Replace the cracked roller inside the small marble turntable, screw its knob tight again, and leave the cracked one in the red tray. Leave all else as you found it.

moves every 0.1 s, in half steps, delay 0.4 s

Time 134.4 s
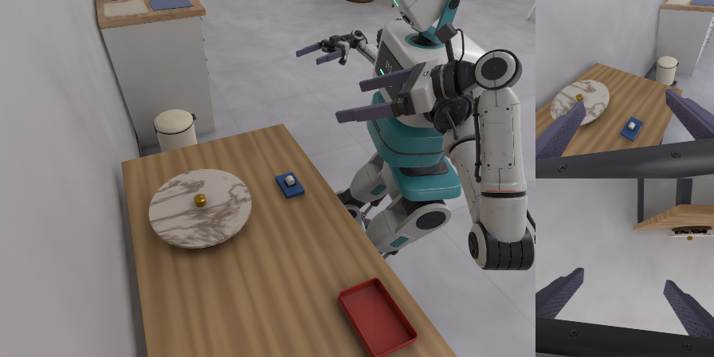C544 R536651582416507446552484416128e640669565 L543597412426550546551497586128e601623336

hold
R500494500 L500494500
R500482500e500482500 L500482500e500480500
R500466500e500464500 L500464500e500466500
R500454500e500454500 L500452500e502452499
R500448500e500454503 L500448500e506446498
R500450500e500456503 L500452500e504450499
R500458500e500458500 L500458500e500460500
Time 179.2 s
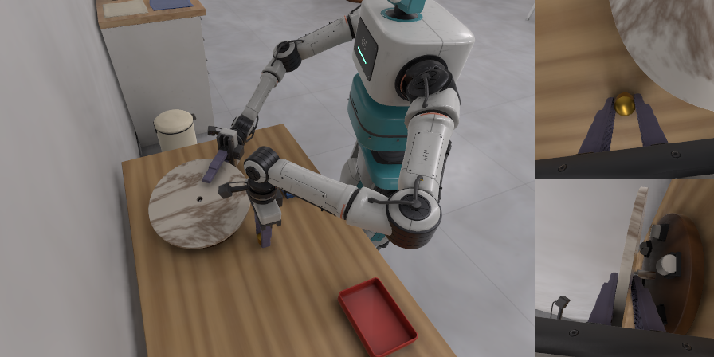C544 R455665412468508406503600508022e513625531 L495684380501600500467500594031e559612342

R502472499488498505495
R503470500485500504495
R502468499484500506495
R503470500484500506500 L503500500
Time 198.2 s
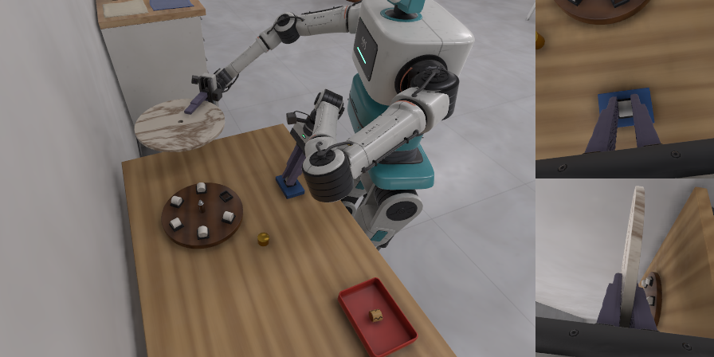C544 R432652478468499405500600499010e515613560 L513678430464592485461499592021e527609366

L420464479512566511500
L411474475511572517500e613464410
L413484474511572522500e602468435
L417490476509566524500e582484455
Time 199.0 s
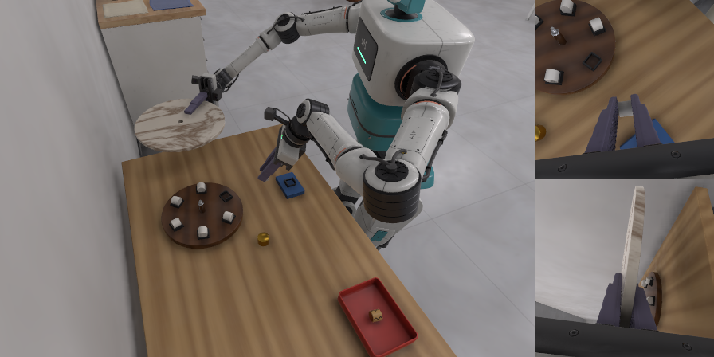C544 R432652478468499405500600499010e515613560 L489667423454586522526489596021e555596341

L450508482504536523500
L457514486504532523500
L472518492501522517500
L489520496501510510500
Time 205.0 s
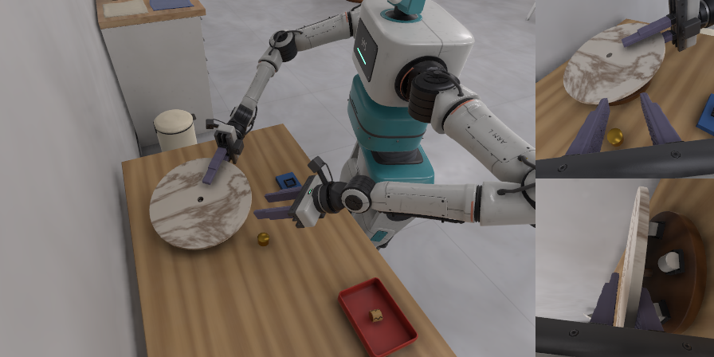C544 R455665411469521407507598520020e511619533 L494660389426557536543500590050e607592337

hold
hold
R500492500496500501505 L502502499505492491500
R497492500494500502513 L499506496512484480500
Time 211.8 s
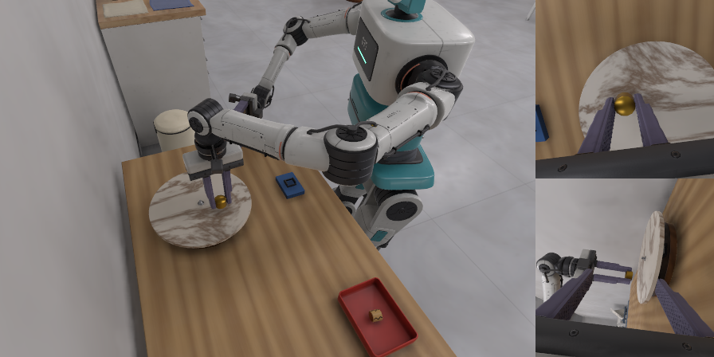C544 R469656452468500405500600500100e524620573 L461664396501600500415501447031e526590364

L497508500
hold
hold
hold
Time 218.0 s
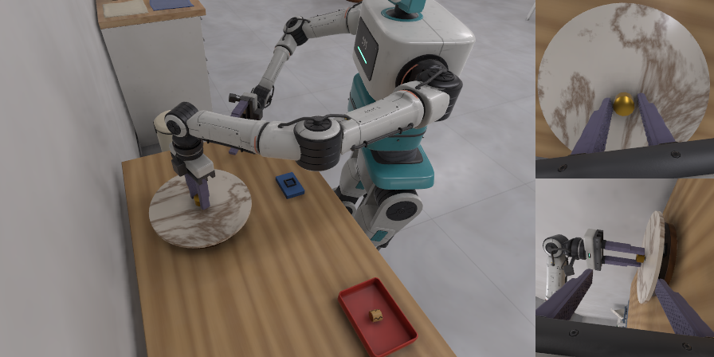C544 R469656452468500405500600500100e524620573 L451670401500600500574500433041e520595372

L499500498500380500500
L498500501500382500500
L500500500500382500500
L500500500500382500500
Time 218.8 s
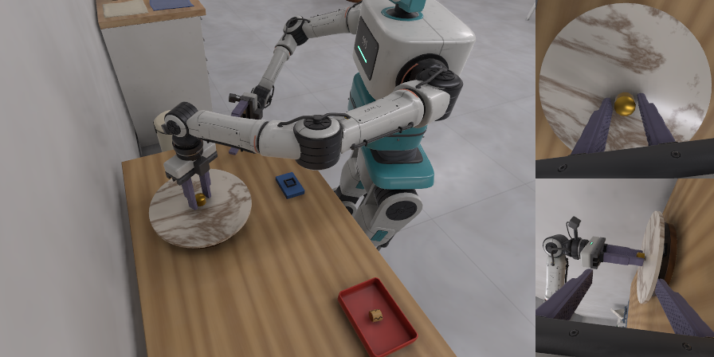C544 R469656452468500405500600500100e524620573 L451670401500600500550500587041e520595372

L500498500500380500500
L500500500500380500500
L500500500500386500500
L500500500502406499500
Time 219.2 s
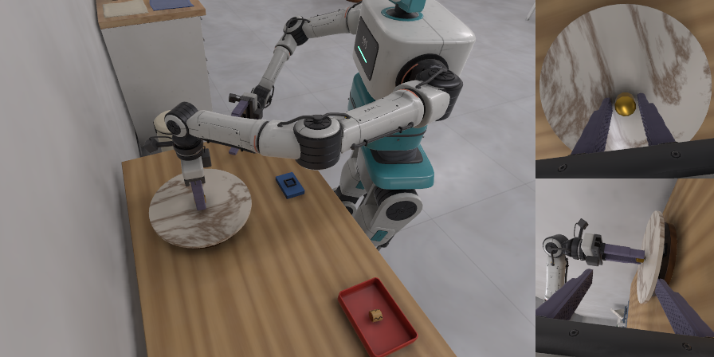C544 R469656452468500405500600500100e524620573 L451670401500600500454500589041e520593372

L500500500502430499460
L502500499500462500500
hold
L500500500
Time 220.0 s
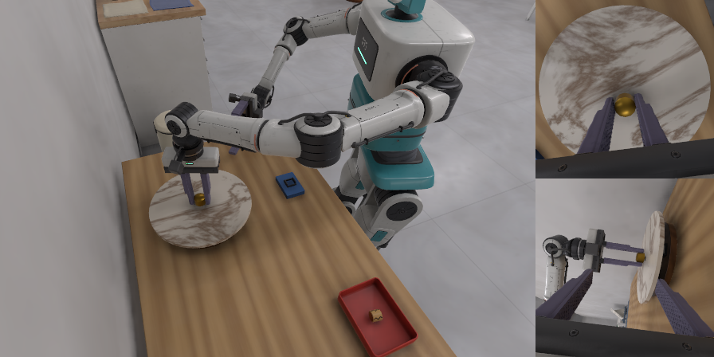C544 R469656452468500405500600500100e524620573 L451670401500600500400500499031e520593372

L500500500500552500500
L500500500500582500500
L502500499500606500500
L502500499498616501500
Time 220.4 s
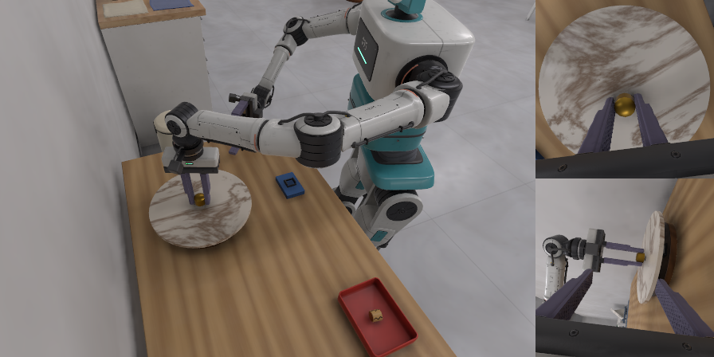C544 R469656452468500405500600500100e524620573 L451670401500600500400500507031e520593372

L503500500498618501500
L503500500500620500500
L502500499500620500500
L502500499500620500500
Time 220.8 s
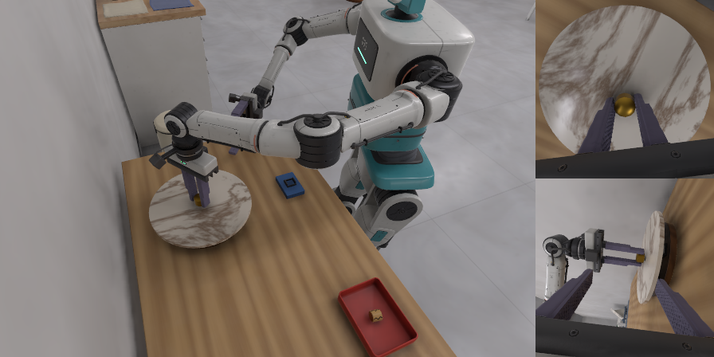C544 R469656452468500405500600500100e524620573 L451670401500600500430500571031e520594372

L503500497500620500500
L503500497498618501500e500492497
L503500497498618501500
L503500497498620501500
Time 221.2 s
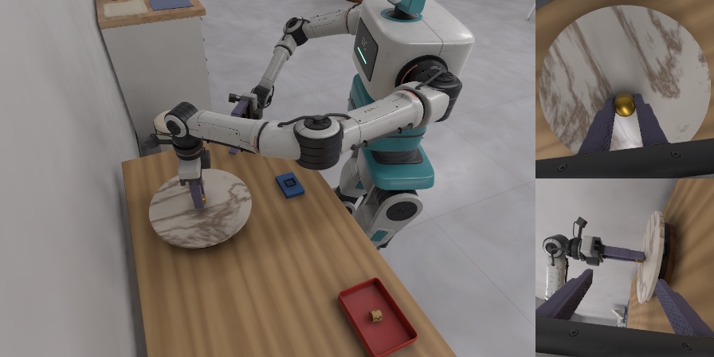C544 R469656452468500405500600500100e524620573 L451670401500600500501500600031e520595372

L503500497498620501500
L502500496498618501500
L502500496498618501500
L502500496498618501500
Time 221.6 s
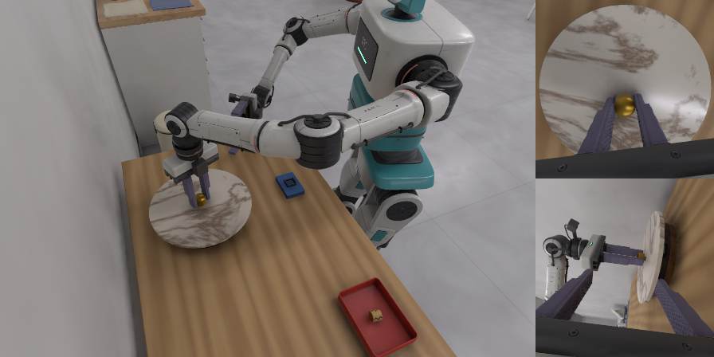C544 R469656452468500405500600500100e524620573 L451670401500600501585500553031e521594372

L500500497498620501500
L500500497498620501500
L500500497500618503500
L500500497500618503500
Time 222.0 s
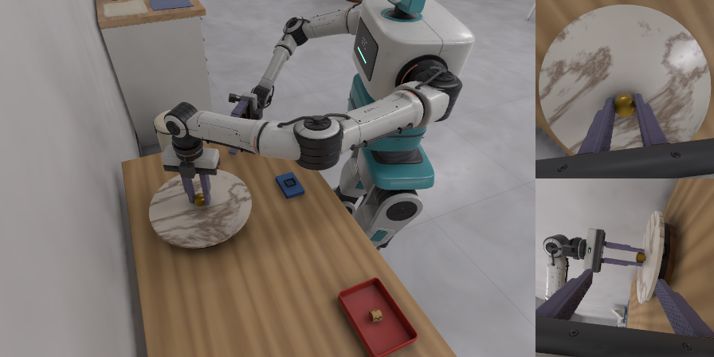C544 R469656452468500405500600500100e524620573 L451670401500600501595500468031e520595372

L500500497500616503500
L500500497500596503500
L499500498500568500500
L499500498500536500500
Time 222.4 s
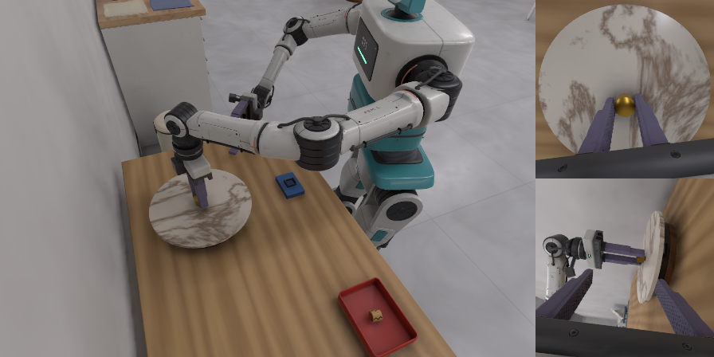C544 R469656452468500405500600500100e524620573 L452670401500600500544500410031e520595373

L499500498500512500500
hold
hold
L499500498500500500510
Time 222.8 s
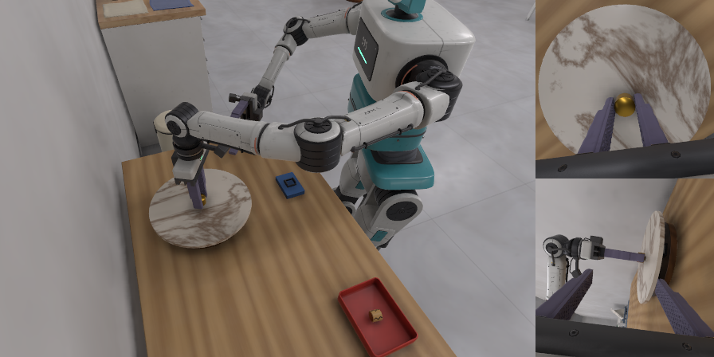C544 R469656452468500405500600500100e524620573 L452670401500600500482500402031e521596372

hold
hold
hold
L501500502500486500500
L501500502500462500500
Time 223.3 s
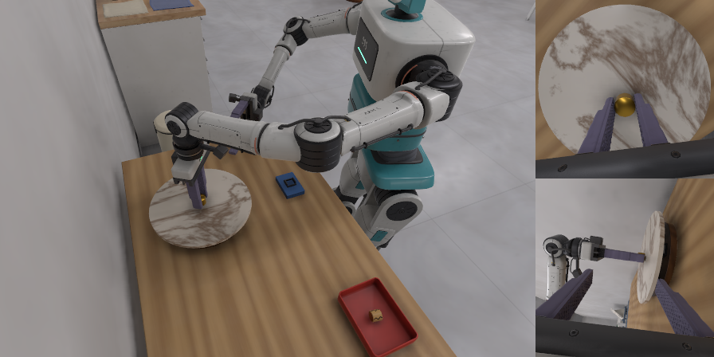C544 R469656452468500405500600500100e524620573 L451670401500600500481500402041e521596372

L500500500500434500500
L500500500500404500500e502492499
L500500500500388500500
L500498500502382499500
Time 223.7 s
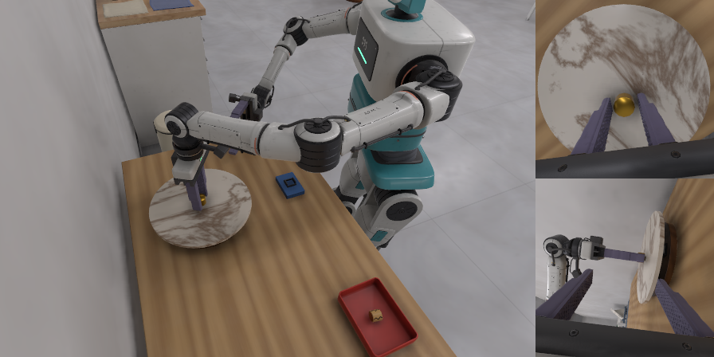C544 R469656452468500405500600500100e524620573 L452671401500600500494500400041e521596372

L500500500502380499500
L500502500500380500500
L500502500500382500500
L500500500500382500500
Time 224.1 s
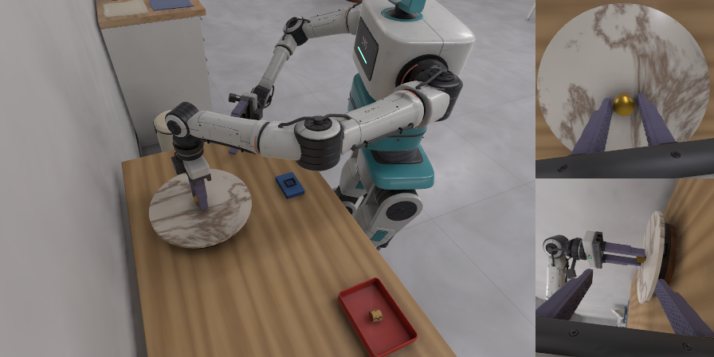C544 R469656452468500405500600500100e524620573 L451670401500600500566500425041e521595372

L500500500500380500500
L500500503500380500500
L501500502502382499500e500494500
L500500500503382500500
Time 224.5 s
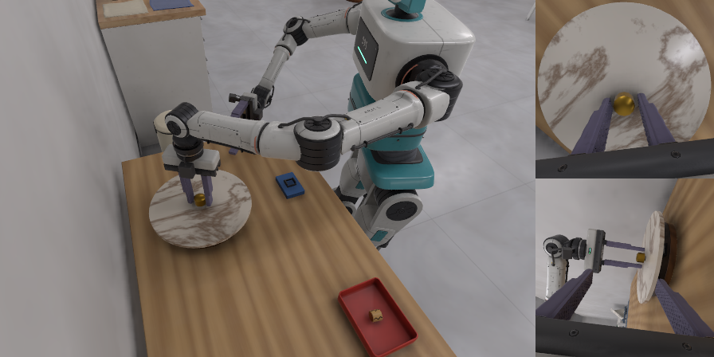C544 R469656452468500405500600500100e524620573 L451671401500600500600500504041e520595372

L499498498500380500500
L500500500500380500500
L500500500500382500500
L500500500500382500500
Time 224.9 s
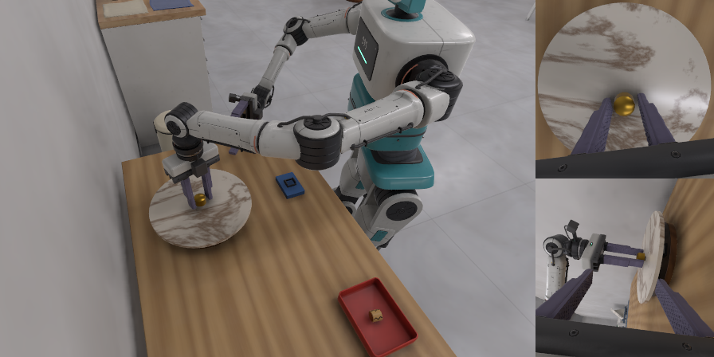C544 R469656452468500405500600500100e524620573 L452671401500600500559500580041e521594372

L500500500500382500500
L500500500500382500500
L500500500502380499500
L500500500502380499500e498492501
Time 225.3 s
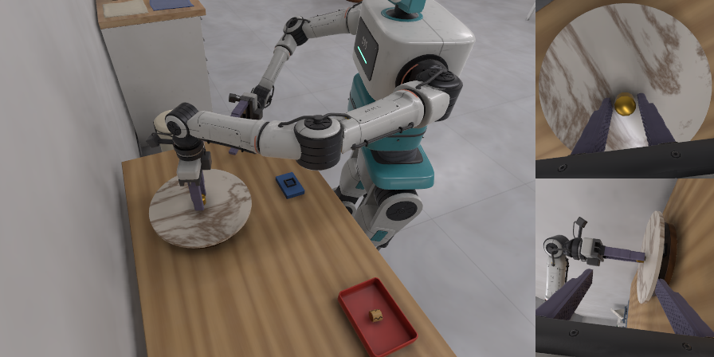C544 R469656452468500405500600500100e524620573 L452671401500600500486500599041e521594372

L500500500500394500500
L500498500500418500500
L500500500500448500460
L500500500500478500500
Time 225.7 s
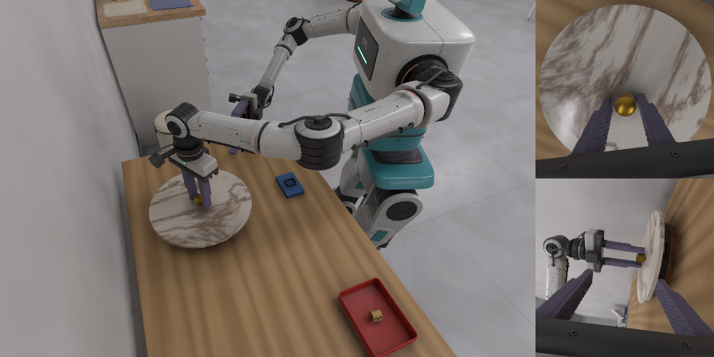C544 R469656452468500405500600500100e524620573 L452671401500600501409500541041e521594372

hold
L500500500
hold
hold
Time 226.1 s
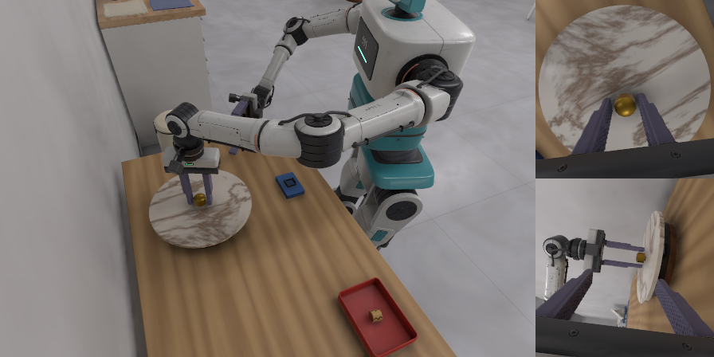C544 R469656452468500405500600500100e524620573 L451670401499600500400499500041e521593372

L500500500499514498500
L500500500499538498500
L502500499500566500500
L502500499500596500500
L502500499499612498500
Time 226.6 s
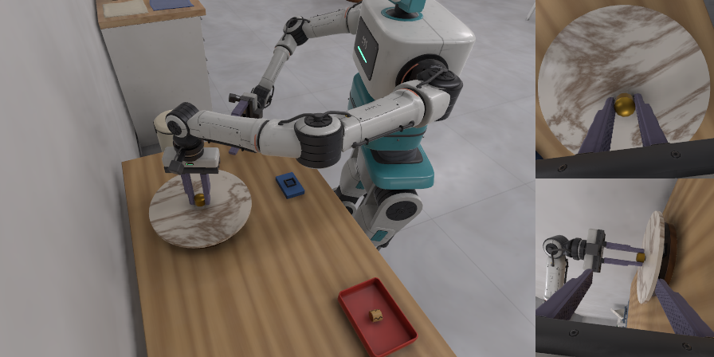C544 R469656452468500405500600500100e524620573 L451670401499600500400499501031e521593372

L502500499500618500500
L502500499500620500500
L502500499498620501500
L502500499498618501500
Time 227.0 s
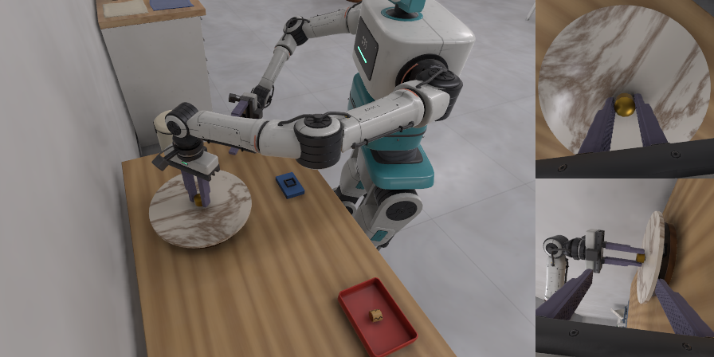C544 R469656452468500405500600500100e524620573 L451671401499600500417499555031e521594372

L502500499498618501500
L503500497498620501500
L503500497498620501500
L503500497497618500500
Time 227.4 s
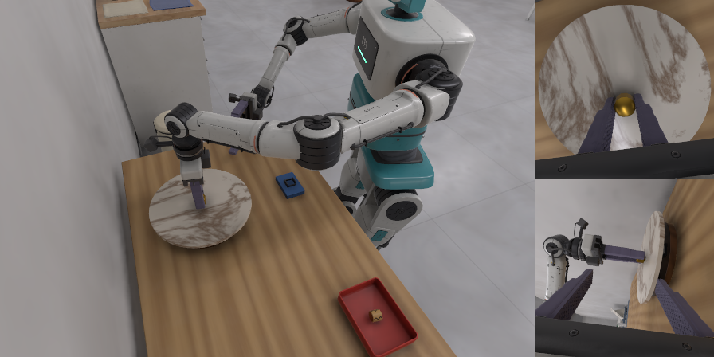C544 R469656452468500405500600500100e524620573 L451671401500600501501499600031e520595372

L503500497497618500500
L502500496498620501500
L502500496498620501500
Re500502500 L500500497497618503500e500494497
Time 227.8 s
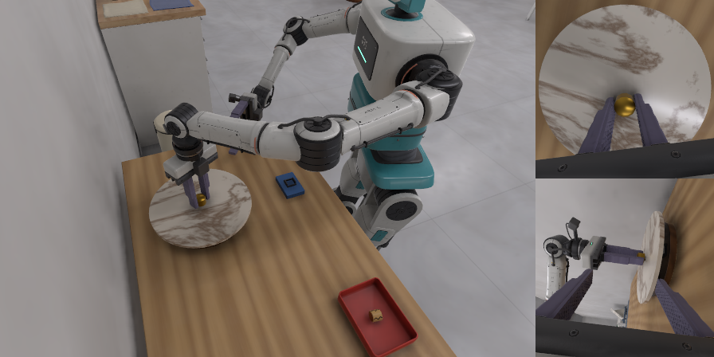C544 R469656452468500405500600500100e524620573 L451671401500600501579499562031e520595372

L500500497498618504500
L500500497500620503500
L500500497500620503500
L500500497500618503500
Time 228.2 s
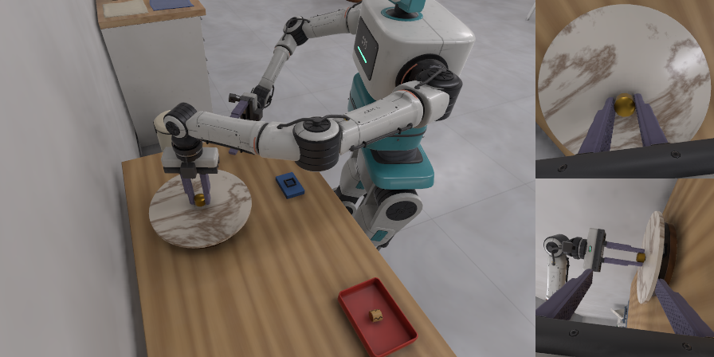C544 R469656452468500405500600500100e524620573 L451671401501600501599499488031e520596373

L500500497501618502500
L500500497500606500500
L499500498501584502500
L499500498501554502500
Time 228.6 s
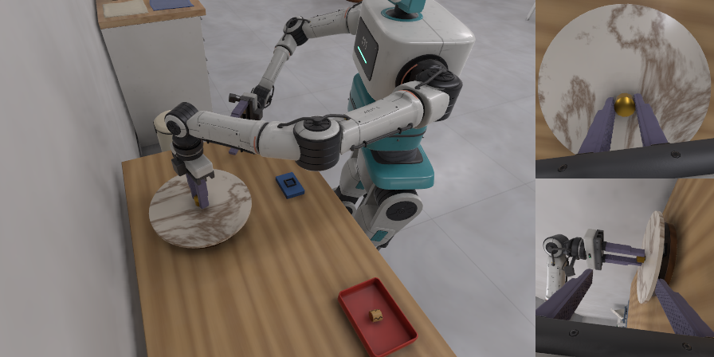C544 R469656452468500405500600500100e524620573 L452671401500600500544500410031e520595372

hold
L499500498500504500500
hold
hold
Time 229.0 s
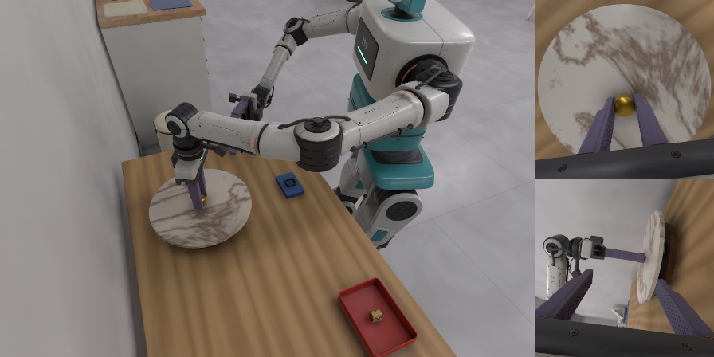C544 R469656452468500405500600500100e524620573 L452671401500600500482500402031e521596372

L499500498500500500510
hold
hold
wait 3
L501500502500486500500
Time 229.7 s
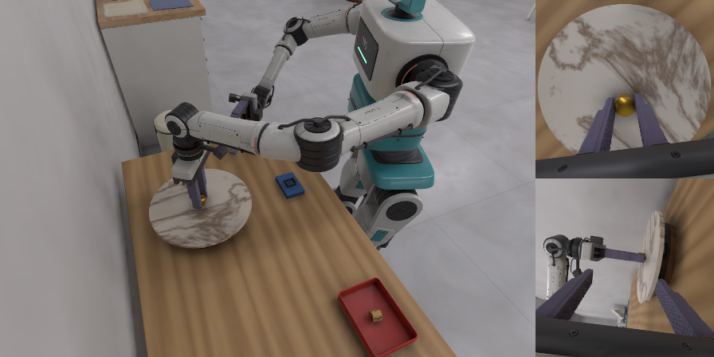C544 R469656452468500405500600500100e524620573 L452671401500600500480500402031e521596372

L501500502500462500500
L500500500500434500500
L500500500500404500500
L500500500502386499500e500492500
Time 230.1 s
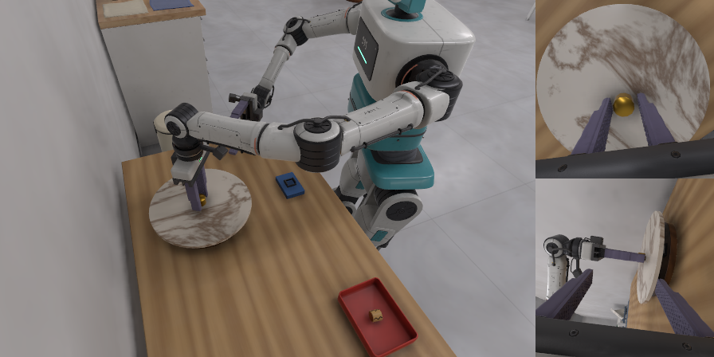C544 R469656452468500405500600500100e524620573 L451671401500600500484500401041e521596372

L500500500502382499500
L500498500500382500500
L501500502500382500500
L500500500500380500500
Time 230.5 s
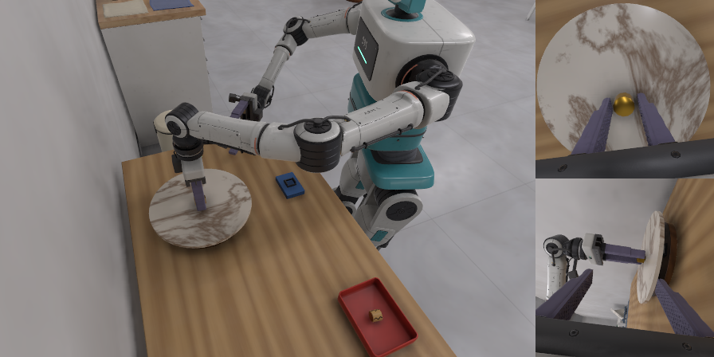C544 R469656452468500405500600500100e524620573 L452671401500600500538500407041e521596372

L500500500500380500500
L498500501500382500500
L500500500500382500500
L500500500501380502500
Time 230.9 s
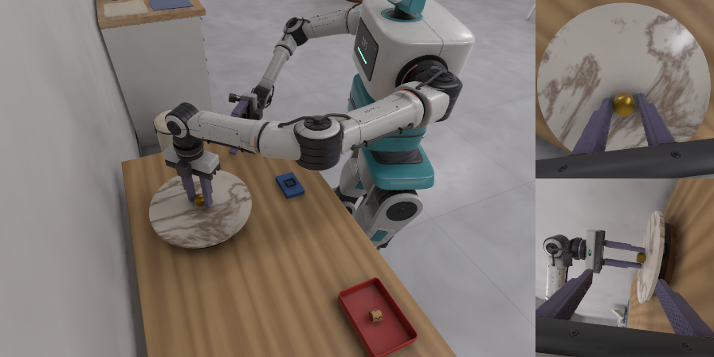C544 R469656452468500405500600500100e524620573 L452671401500600500598500482041e520595372

L500500500501380502500
L500500500502382499500
L500500500502382499500
Re500498500 L500502500500380500500e498492501
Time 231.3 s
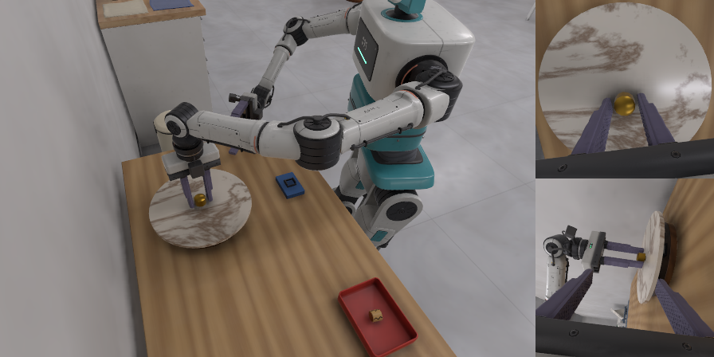C544 R469656452468500405500600500100e524620573 L451671401500600500576500565041e521595372

L500500500500380500500
L500498500500382500500
L500500500502382499500
L500500500502382499500
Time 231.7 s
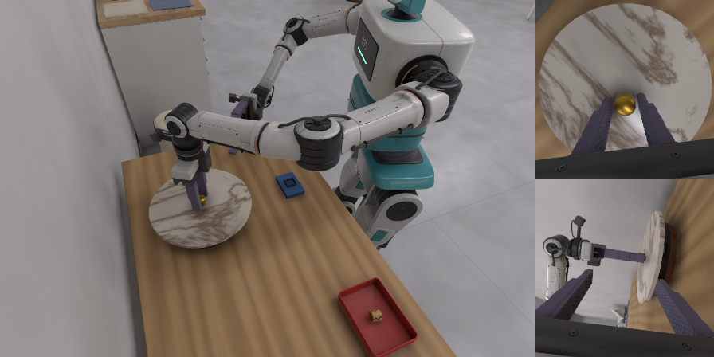C544 R469656452468500405500600500100e524620573 L451671401500600500497500600041e521594372

L500500500500380500500
L500500500500394500500
L500500500500418500500
L500500500502448499460
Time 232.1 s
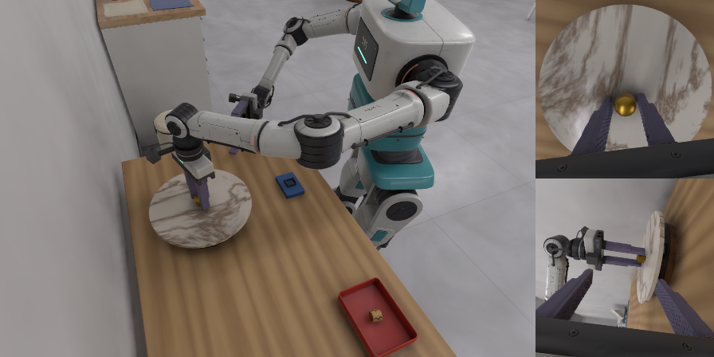C544 R469656452468500405500600500100e524620573 L451671401500600501420500561041e521594372

L500500500500476500500
hold
hold
hold
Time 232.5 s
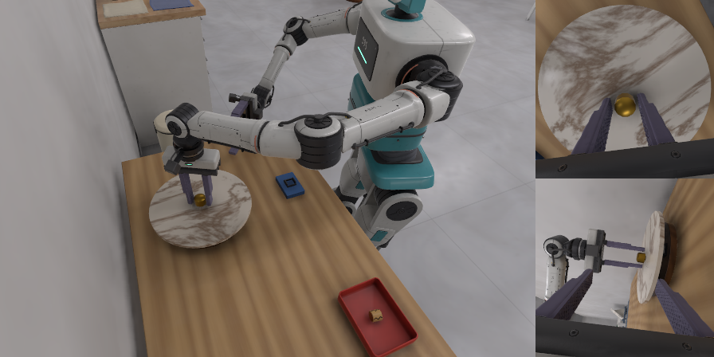C544 R469656452468500405500600500100e524620573 L451671401500600500400500503041e521594372

hold
L500500500499514498500
L500500500499538498500
L500500500500568500500
